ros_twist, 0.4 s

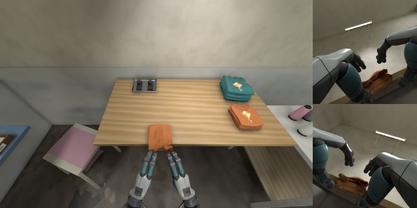R 392 -77 -3, 93 33 -17, 16 6 98, 80, tips 21 8 153, 30 108 155, 5 108 154. L 393 20 0, 93 -33 -18, -17 6 -98, 80, tips 21 -8 153, 30 -108 154, 6 -108 154. Base. Head 0 48. Camera 189 0 673, 67 0 -74, 0 -100 0

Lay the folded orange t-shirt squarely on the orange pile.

right_twist: {linear: {x: 0.010, y: 0.005, z: -0.003}, angular: {x: 0.00, y: 0.00, z: 0.00}}
right_gripper: {position: 0.080}
right_thumb: {thumb_x: 0.000, thumb_y: 0.000, thumb_z: 0.000}
right_index: {index_x: 0.000, index_y: 0.000, index_z: 0.000}
right_middle: {middle_x: 0.000, middle_y: 0.000, middle_z: 0.000}
left_twist: {linear: {x: 0.010, y: 0.000, z: -0.008}, angular: {x: 0.00, y: 0.00, z: 0.00}}
left_gripper: {position: 0.080}
left_thumb: {thumb_x: 0.000, thumb_y: 0.000, thumb_z: 0.000}
left_index: {index_x: 0.000, index_y: 0.000, index_z: 0.000}
left_middle: {middle_x: 0.000, middle_y: 0.000, middle_z: 0.000}
cmd_vel: {linear: {x: 0.000, y: 0.000}, angular: {z: 0.000}}
head: {pan: 0.00, tilt: 0.00}
